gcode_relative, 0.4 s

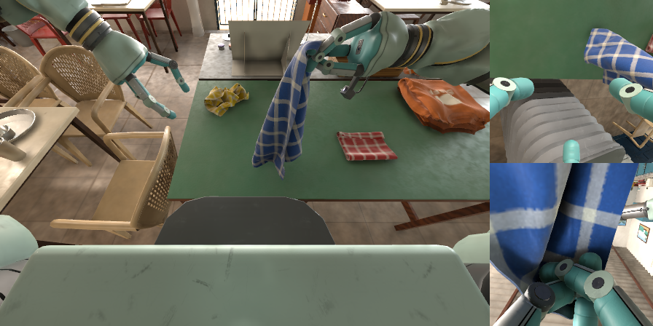R 414 -108 1250, 4 100 -4, -88 5 47, 28, tips 0 18 135, -4 -21 136, 27 1 130. L 431 180 1129, -1 -50 -87, 71 -62 35, 80, tips 0 48 147, 41 -24 147, -42 -24 147. Base. Head 0 58. Camera 94 0 1389, 53 0 -85, 0 -100 0

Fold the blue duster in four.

T1 G91 G1 X0.0 Y0.0 Z0.0 A0.0 B0.0 C0.0 S48.0
T2 G91 G1 X0.0 Y0.0 Z0.0 A0.0 B0.0 C0.0 S80.3
